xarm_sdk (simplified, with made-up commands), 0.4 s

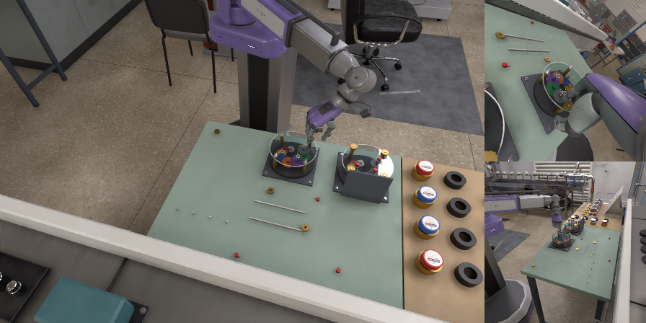R 395 516 90, 0 1 -100, 72 -69 0, 16, tips 15 24 122, 16 74 123, 7 36 87, -9 32 79, -18 32 70. Base. Camera 1114 718 852, -52 -37 -77, -54 84 -4
arm.set_servo_cartesian([394.7, 516.0, 89.9, -179.8, -0.2, 46.2])
arm.set_gripper_position(144)
arm.move_thumb(15.3, 24.2, 121.8)
arm.move_index(15.8, 73.9, 123.1)
arm.move_middle(6.6, 36.0, 87.0)
arm.move_ring(-8.7, 31.5, 78.5)
arm.move_little(-18.0, 32.4, 70.2)
base.move(0.0, 0.0, 0.0)

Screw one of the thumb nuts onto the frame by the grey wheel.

arm.set_servo_cartesian([392.3, 505.5, 89.9, -180.1, 0.3, 45.7])
arm.set_gripper_position(113)
arm.move_index(15.8, 66.9, 123.1)
arm.move_middle(6.6, 36.0, 87.1)
arm.move_ring(-8.7, 31.2, 78.3)
arm.move_little(-17.8, 32.7, 70.8)
base.move(0.0, -0.2, 0.0)
